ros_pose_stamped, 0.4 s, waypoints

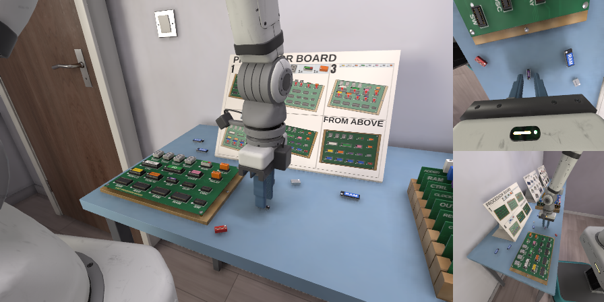R 381 -201 30, -1 0 -100, 94 -35 -1, 21. Base. Camera -12 -221 324, 88 20 -44, 19 -98 -6
pose: {position: {x: 0.3814, y: -0.2009, z: 0.0296}, orientation: {x: -0.823, y: -0.568, z: 0.005, w: 0.001}}
gripper: {position: 0.0214}
base: {forward: 0.0000, left: 0.0000, turn_left: 0.000}

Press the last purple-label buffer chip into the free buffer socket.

pose: {position: {x: 0.3815, y: -0.2014, z: 0.0173}, orientation: {x: -0.828, y: -0.561, z: 0.005, w: 0.001}}
